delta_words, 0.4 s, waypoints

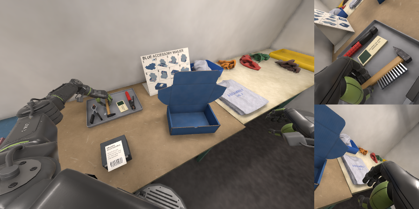R 418 336 220, 13 91 39, 28 -41 87, 29, tips 15 25 124, 21 69 125, 4 69 125, -12 69 121, -27 71 109. L -367 568 545, 2 100 6, -93 4 -36, 12, tips 16 -36 122, 21 -64 125, 4 -64 124, -12 -63 121, -28 -62 110. Base. Head 18 46. Camera 586, 0 72 69, 100 0 0

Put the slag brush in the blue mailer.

R right 0 tipaway 0 open 1t500500500i500500500m500500500r500501500l500500500 L right 1 up 28 close 12t501477490i499517494m500507498r500502499l500501500 B500500500
